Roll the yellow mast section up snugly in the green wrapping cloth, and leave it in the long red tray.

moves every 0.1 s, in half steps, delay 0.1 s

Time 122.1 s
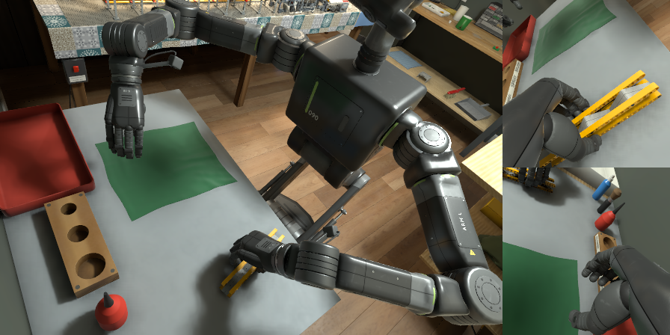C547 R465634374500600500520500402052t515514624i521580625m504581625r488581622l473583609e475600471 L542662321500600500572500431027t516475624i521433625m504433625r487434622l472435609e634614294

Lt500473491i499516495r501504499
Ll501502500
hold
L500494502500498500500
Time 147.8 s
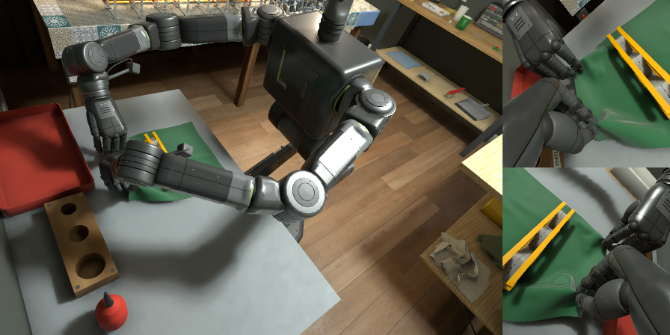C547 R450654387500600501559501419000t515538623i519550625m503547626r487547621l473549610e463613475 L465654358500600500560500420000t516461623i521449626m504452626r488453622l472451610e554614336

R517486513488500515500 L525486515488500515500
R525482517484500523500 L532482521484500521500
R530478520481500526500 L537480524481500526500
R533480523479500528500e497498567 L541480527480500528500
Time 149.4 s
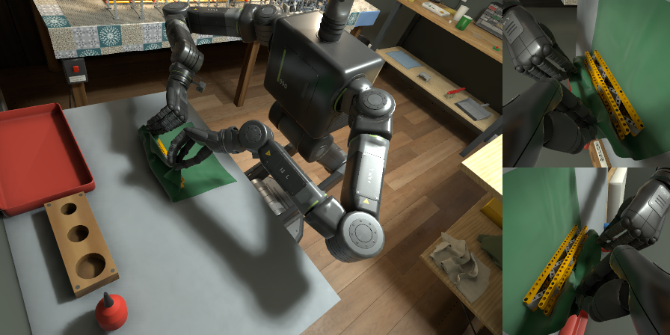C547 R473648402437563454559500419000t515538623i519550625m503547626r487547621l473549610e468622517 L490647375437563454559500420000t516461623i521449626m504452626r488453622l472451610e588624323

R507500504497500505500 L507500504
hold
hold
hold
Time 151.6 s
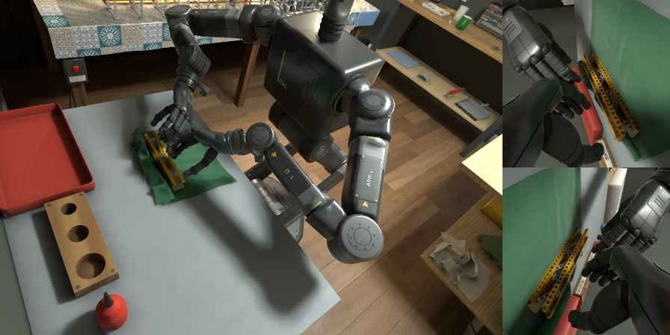C547 R474648403434558452559500419052t515513625i521580625m504580625r487581621l473583610e470624519 L492648376434558452559500419052t515487624i521420626m504420625r487419622l473418610e590626323

R479466501516508479500 L485466492516508477500
R468468494520506472500e478448474 L475466483520508472500
R459478483521502468500 L464478472520504470500
R454498478520502470500 L460498469522502471500
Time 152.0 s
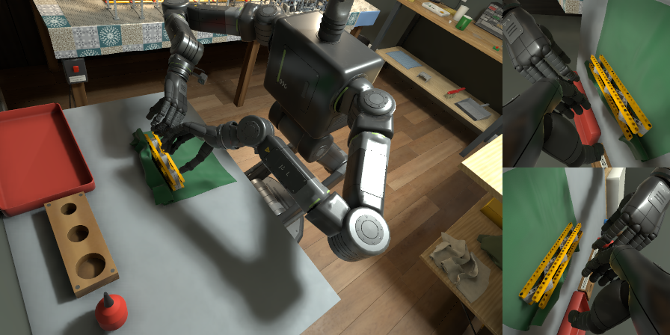C547 R470643403442572462555500417052t515513625i521580625m504580625r487581621l473583610e466617515 L489643374442572461555500417052t515487624i521420626m504420625r487419622l473417609e586617321

R460522479520500472500 L466522473522500471500
R476538488517500473500 L480538482519500474500
R496546501514500477500 L499546496514500479500
R519542515511500482500 L520542509511500482500
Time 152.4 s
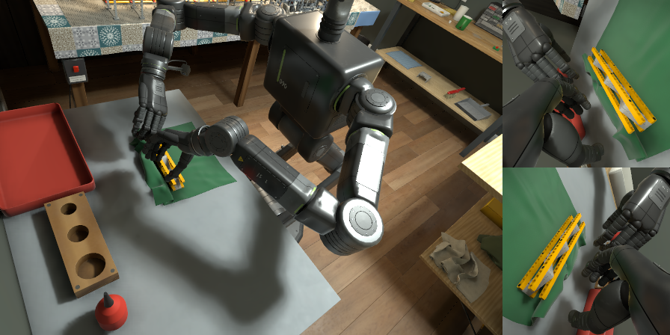C547 R462647399459587473555500417052t515513625i521580625m504580625r487581621l473583610e463614507 L482647369459587474555501416052t515487624i521420626m504420625r487419622l473417609e579613322

R537522526507500487500 L539522524510500486500
R549508533507500487500 L552508532509500488500
R551504534510500486500 L554504532507500487500
R553500534513500483500 L554502532511500482500
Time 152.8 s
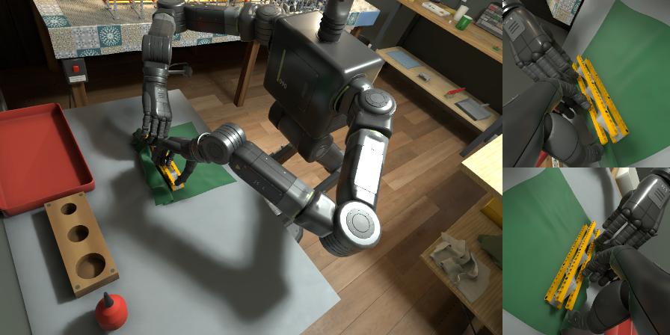C547 R469653404469593479555500417052t515513625i521580625m504580625r487581621l473583610e464616509 L489653373469593481555501416052t515487624i521420626m504420625r487419622l473417609e581615322

R551490536516502477500 L554492532517500475500
R553482542517500475500 L560484532517500473500e510484492
R559480550517500475500e501482521 L570478532515500475500
R566484556514500479500 L579482537514500479500
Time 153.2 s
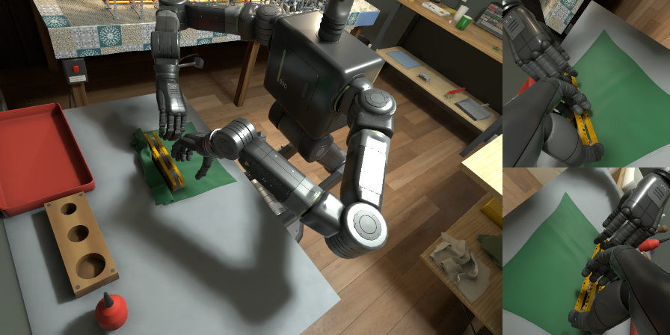C547 R480652412484598489555500417052t515513625i521580625m504580625r487581621l473583610e465614512 L501653380484598490555500416052t515487624i521420626m504420625r487419622l473417609e584614321

R572488558511500482500 L587488539512498485500
R565494552509500488500 L578494534509498488500
R548496539506500491500 L558498525504500491500
R529498524 L533498515504500493500
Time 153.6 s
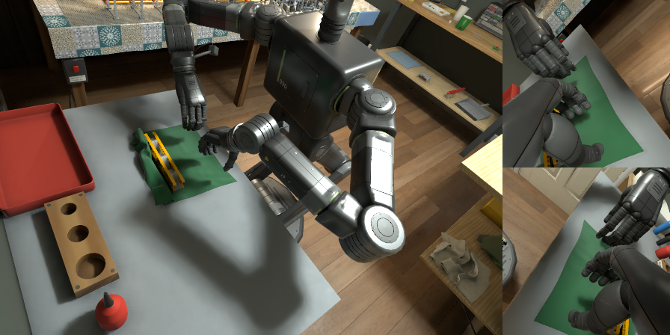C547 R496650425497600498555500416052t515513625i521580625m504580625r487581621l473583610e467612520 L520650389497600499556501417052t515487624i521420626m504420625r487419622l473417609e592613319

R512500509503498497500 L513498505
L504498501
hold
hold
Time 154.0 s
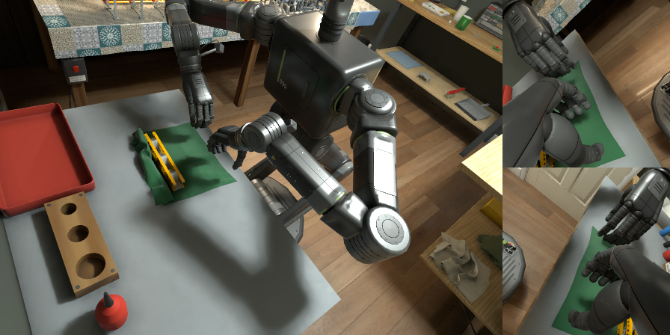C547 R499650427499600500556500417052t515513625i521580625m504580625r487581621l473583610e467612521 L523650390500600500556501417052t515487624i521420626m504420625r487419622l473417609e593613319

R491496496 L491496496
R479492486 L477494486
R459488473498502500500 L457490475500502500500
R441486462 L441486464
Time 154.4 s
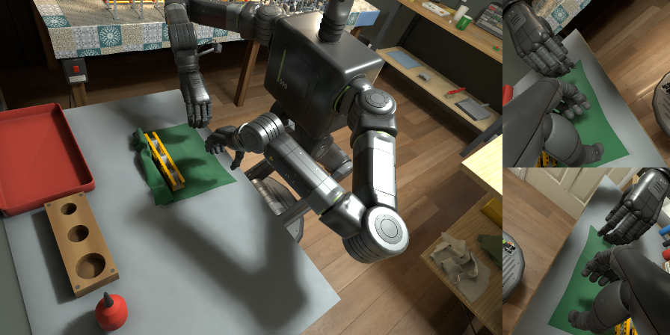C547 R496650426499600500556500417052t515513625i521580625m504580625r487581621l473583610e467612520 L521650389500600500556500417052t515487624i521420626m504420625r487419622l473417609e592613319

R427486455e486494459 L427484455
R420486451e484492450 L420486451498500500500e452488510
R418488448 L418490448
R418492448500500500500 L418492448
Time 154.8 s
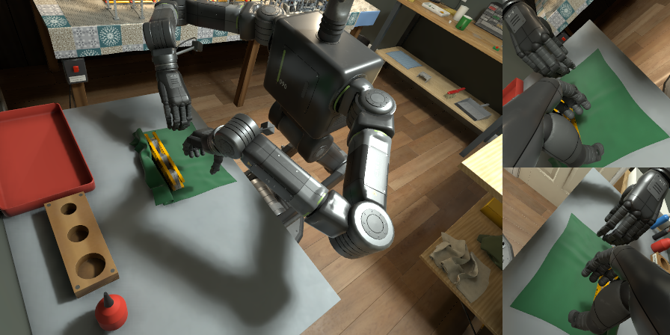C547 R481647417500600500555499416052t515513625i521580625m504580625r487581621l473583610e464611512 L506647380500600500555500416052t515487624i521420626m504420625r487419622l473417609e583612321

R419498446 L419496446
R421500447 L419500446
R426500450 L424500452
R435500455e495490439 L434500458e448490524
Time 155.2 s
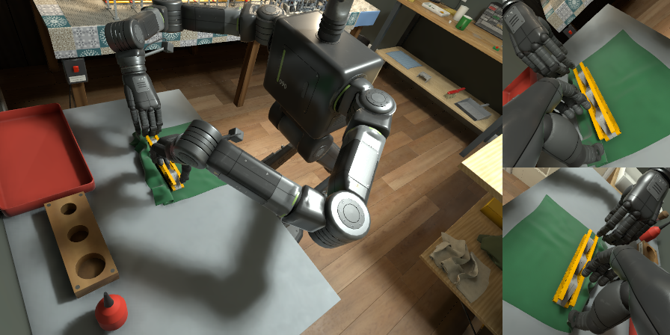C547 R464647405501600500555499417052t515513625i521580625m504580625r487581621l473583610e462612498 L488647368501600500555500416052t515487624i521420626m504420625r487419622l473417609e571611325

R453500467 L454500470
R470498480 L472498480
L488498491
R499496498
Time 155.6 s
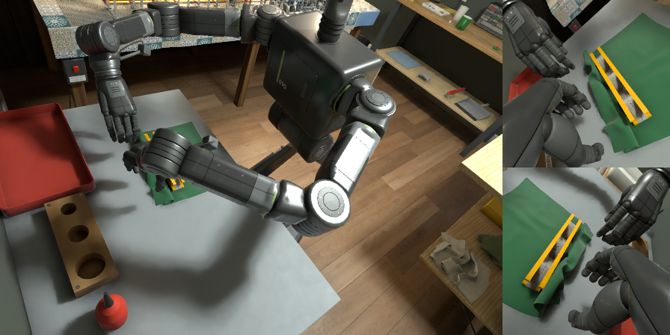C547 R453647398501600500555499417052t515513625i521580625m504580625r487581621l473583610e461611488 L477647361501600500555500416052t515487624i521420626m504420625r487419622l473417609e563610329

L502498500
hold
R504500501
R513506499 L507506506
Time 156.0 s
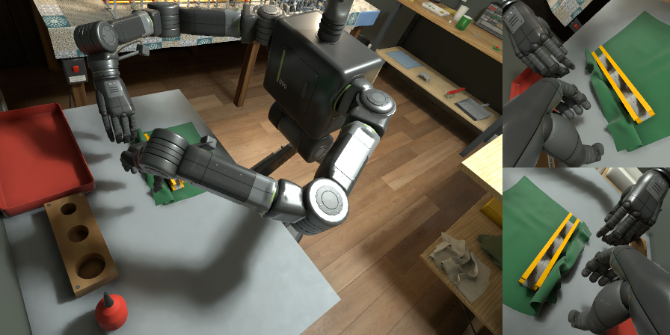C547 R452647397500600500555499416052t515513625i521580625m504580625r487581621l473583610e461611488 L476647361500600500555500416052t515487624i521420626m504420625r487419622l473417609e562610329

R525512498 L511512513
R538518497 L516518519
R540522496 L517522521
R533530494 L514530518
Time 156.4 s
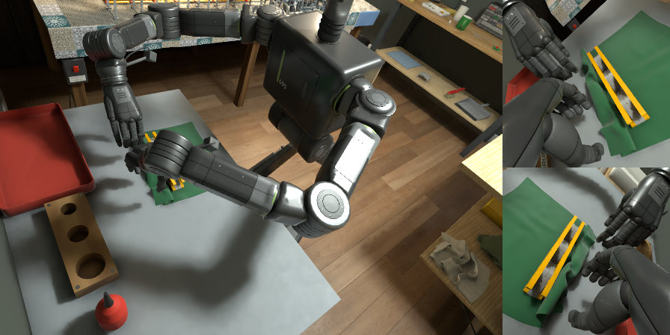C547 R458650397500600500555500416052t515513625i521580625m504580625r487581621l473583610e461612489 L478650363500600500555500417052t515487624i521420626m504420625r487419622l473417609e564611329

R520538493 L505536512
R510538494 L499538504
R501532496501500502500 L496534499
R500518498 L498518500
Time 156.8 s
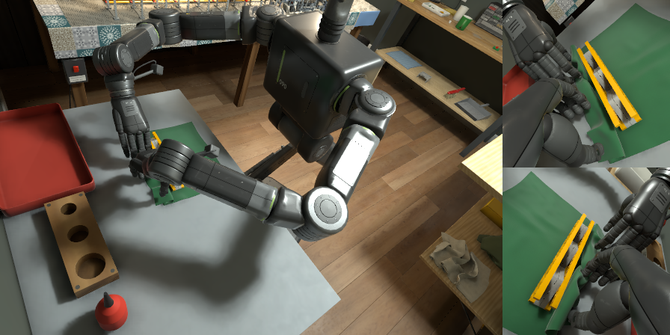C547 R461658395500600500555500416052t515513625i521580625m504580625r487581621l473583610e462616489 L479659365500600500555500417052t515487624i521420626m504420625r487419622l473417609e565616329

R502506499500500500500 L500508502
L502502500
R502500500 L502502500
R502502500 L502502500
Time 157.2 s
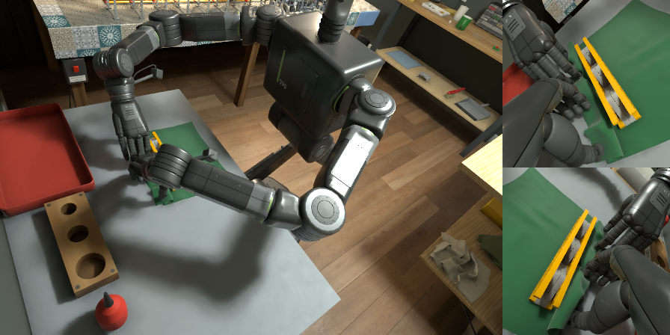C547 R461660395500600500555500416052t515513625i521580625m504580625r487581621l473583610e463618488 L479661365500600500555500416052t515487624i521420626m504420625r487419622l473417609e565617329

hold
R498502500 L499502498
R492502498 L495502495
R487500495 L489502493
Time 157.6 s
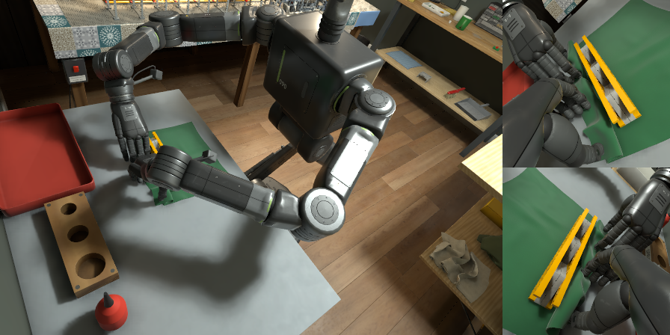C547 R460661395500600500555500416052t515513625i521580625m504580625r487581621l473583610e463618488 L478662365500600500555500417052t515487624i521420626m504420625r487419622l473417609e564618330

R481500493 L486500490
R477500492 L485500486
R475500492 L483502485
R474500489 L481502485
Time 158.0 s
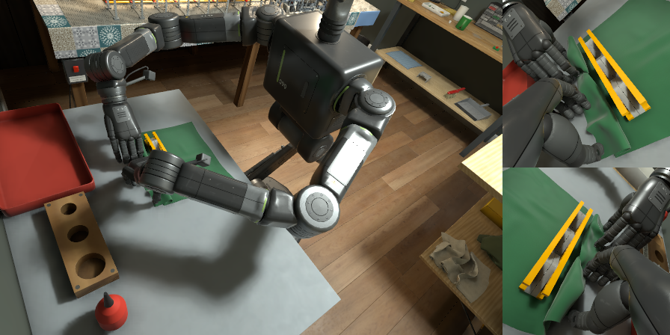C547 R455662393500600500555500416052t515513625i521580625m504580625r487581621l473583610e463618484 L475663362500600500555500416052t515487624i521420626m504420625r487419622l473417609e561618332

R472502489 L480502482500500502500
R472502489 L480502482
R472500489 L480502482
R472498489 L480502482
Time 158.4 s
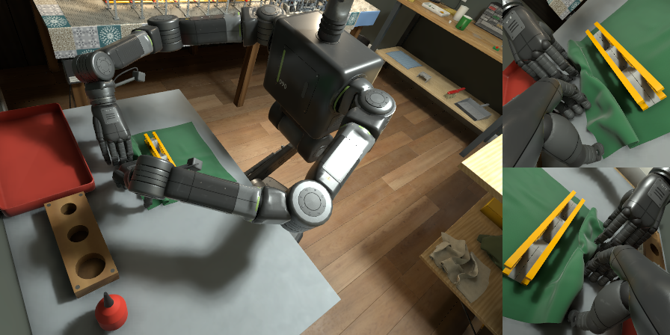C547 R450663391500600500555500416052t515513625i521580625m504580625r487581621l473583610e463618480 L471663359500600500555500416053t515487624i522419626m504420625r487419622l473417609e559617333

R474500489 L480502482
R478500490 L483502485t499499501i499501500
R481502493 L487502486
R485502494 L490502489
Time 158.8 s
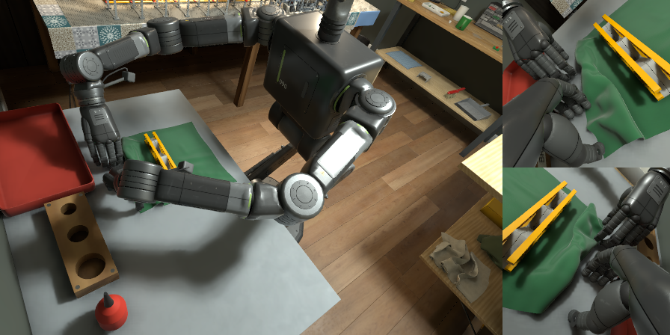C547 R444663388500600500555500416052t516513625i521580625m504580625r487581621l473583610e464617475 L467663356500600500555500416052t517487624i521419625m504420625r487419622l473417609e554617337

R488502497t499500500 L492502492t496500500
hold
Rt498500500 Lt495501500
hold
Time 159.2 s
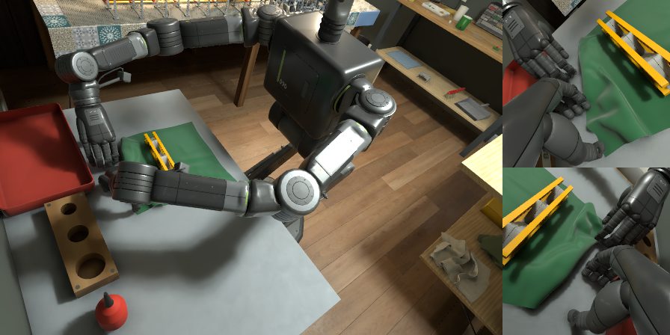C547 R442663388500600500555500416052t516513625i521581625m504580625r487581621l473583610e464616472 L465663354500600500555500417051t517486625i521420625m504420625r487419622l473417609e552616338

Rt497500499 Lt495501499
Lt496501499
Ri499499500
Rt500499500 Lt500501500
Rt501500501 L502502500500500500500t502500500
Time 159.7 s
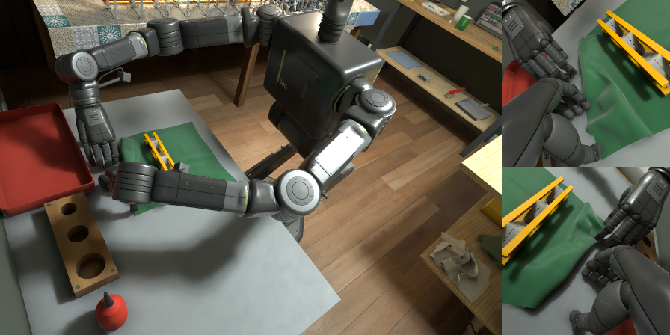C547 R442663388500600500555500417052t514513624i521580625m504580625r487581621l473583610e464616472 L465663354499600500555501416052t513487624i521420625m504420625r487419622l473417609e552616338

Rm499501500 Lt503500500i499500499
R501498502 L502498500
R501488502t501500500 L504488501
R503472503 L505472503
R507450504m501500500 L507450504i501500501
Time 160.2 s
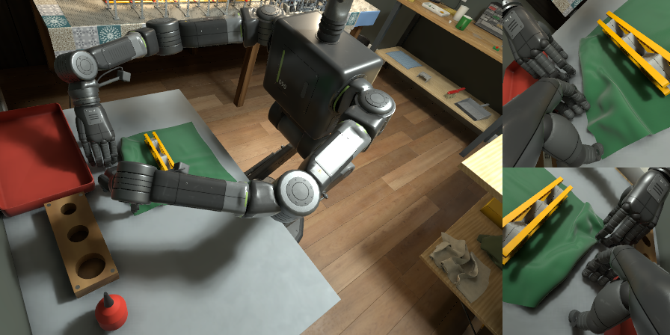C547 R442660388500600500555500416052t515513625i520580625m503581625r487581621l473583610e464615473 L465660354500600500555500416052t515487624i520420625m504420625r487419622l473417609e552615337

R516440510i501501500 L516440510
R532444521 L530444520
R549458533 L549460533
R570478549e492502572 L571478545e557500463
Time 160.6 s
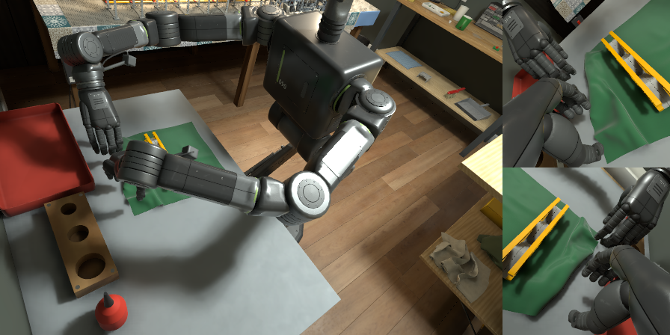C547 R448650392499600500555500416053t515513624i521581625m504581625r487581621l473583610e462613480 L471650358499600500555500416052t515487624i521420625m504420625r487419622l473417609e558612332

R584492559e495504583 L585492555e566506461
R593496563 L592496561e567510465
R593498563 L591498562e561510472
R591498562 L591498562e558506476
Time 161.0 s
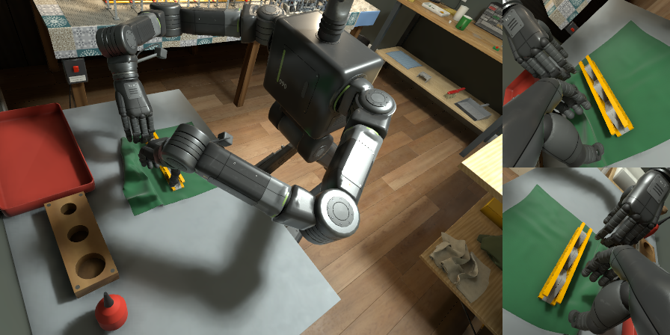C547 R464648403499600500555500416053t515513624i521581625m504581625r487581621l473583610e462613494 L487648369499600499555500416052t515487624i521420626m504420625r487419622l473417609e569613326

R591500562 L592500561e554506481
R589502562 L589502558e550504484
R579508555 L579508553
R563524543 L564524541
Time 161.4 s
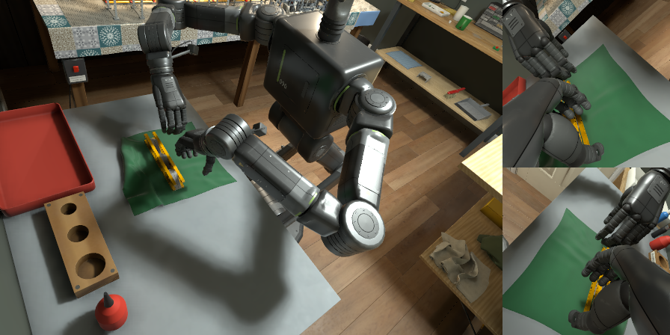C547 R483649416499600500555500416053t515513624i521581625m504581625r487581621l473583610e464613509 L506649382499600499555500416052t515487624i521420626m504420625r487419622l473417609e581614322

R544536530 L544536530
R529548518 L529548518
R518548511500500500500 L518546511
R511536507 L513536507
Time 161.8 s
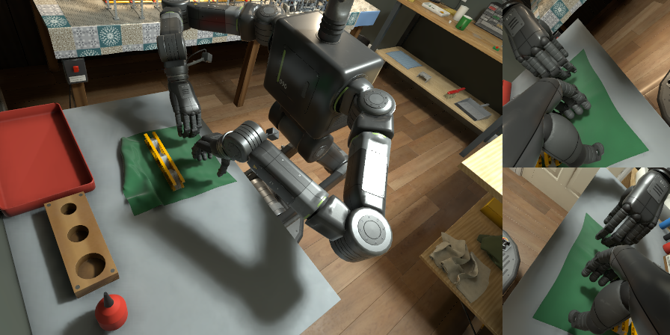C547 R491657422500600500555500416053t515513624i521581625m504581625r487581621l473583610e466616516 L514658387500600500555500416052t515487624i521420626m504420625r487419622l473417609e587618321

R509520506 L509522506
hold
R502500500
hold
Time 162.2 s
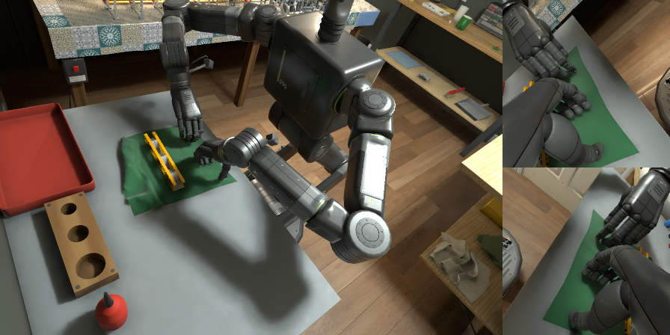C547 R493662423499600500555500416053t515513624i521581625m504581625r487581621l473583610e467619518 L515662388500600500555500416052t515487624i521420626m504420625r487419622l473417609e589620321

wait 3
L502500500
R502500500 L502502500
R502502500 L502504500
R502504500 L502504500
